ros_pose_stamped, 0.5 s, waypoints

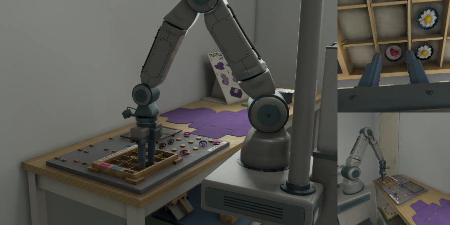R 421 92 854, 0 0 -100, -10 -99 0, 36. Base. Camera -314 1274 1374, 47 -85 -25, -87 -48 0
pose: {position: {x: 0.4206, y: 0.0916, z: 0.8535}, orientation: {x: 0.999, y: -0.051, z: -0.002, w: 0.000}}
gripper: {position: 0.0363}
base: {forward: 0.0000, left: 0.0000, turn_left: 0.000}

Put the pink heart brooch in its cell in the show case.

pose: {position: {x: 0.4203, y: 0.0904, z: 0.8663}, orientation: {x: 0.999, y: -0.051, z: -0.002, w: 0.000}}
gripper: {position: 0.0393}
